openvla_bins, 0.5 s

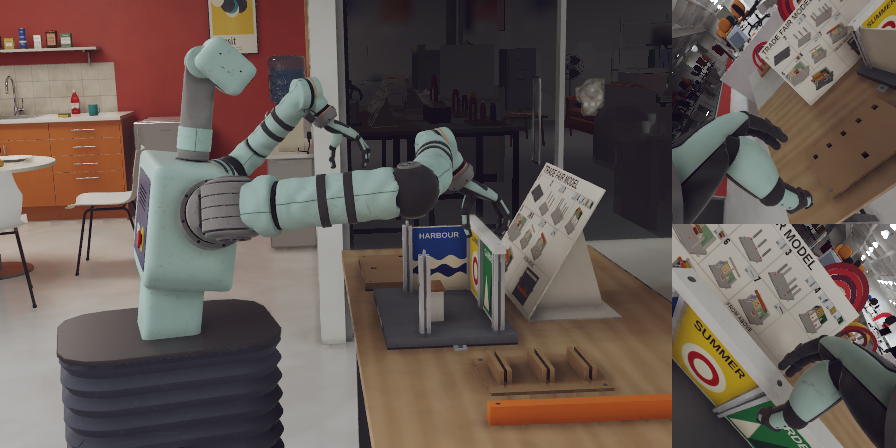R 299 14 1744, 6 98 20, 99 -8 12, 49, tips 11 9 104, 18 70 105, 3 70 105. L 31 -149 2138, 3 98 20, -100 5 -8, 61, tips 9 -3 104, 18 -77 105, 3 -77 105. Base. Camera 1413, -3 -98 -20

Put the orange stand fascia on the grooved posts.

128 77 101 128 135 129 153 128 128 128 128 128 128 128 128 128 128 128 128 128 128 128 194 128 128 128 128 128 128 128 128 128 128 128 128
